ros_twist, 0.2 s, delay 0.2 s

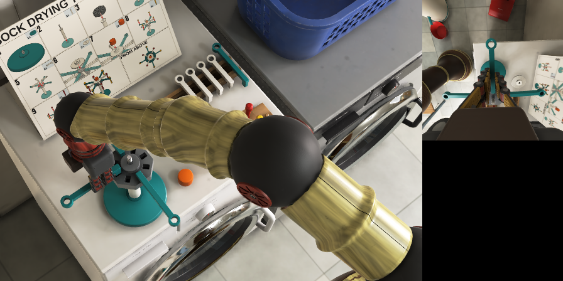R 677 73 245, 0 0 -100, 97 -23 0, 11. Base. Camera 253 343 1496, 22 -35 -91, -78 -62 5

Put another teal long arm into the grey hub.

twist: {linear: {x: -0.001, y: 0.001, z: -0.003}, angular: {x: 0.00, y: 0.00, z: 0.00}}
gripper: {position: 0.000}
cmd_vel: {linear: {x: 0.000, y: 0.000}, angular: {z: 0.00}}
